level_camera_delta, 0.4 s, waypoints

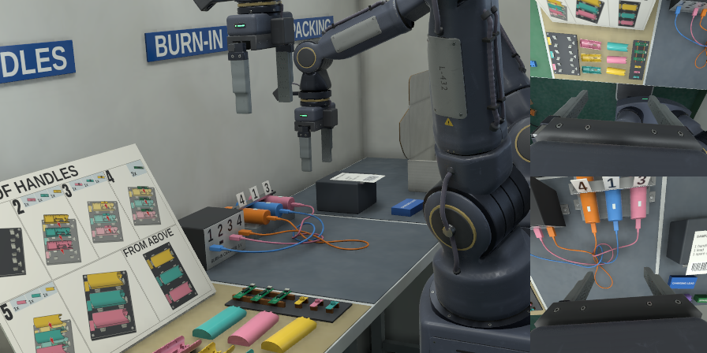R 92 327 1621, -1 100 0, 48 0 87, 90. L -7 128 1102, 0 100 0, 50 0 87, 110. Base. Camera 488, -1 21 98, 100 6 0

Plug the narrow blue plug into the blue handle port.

R514490493499500498520 L500500500 B500500500
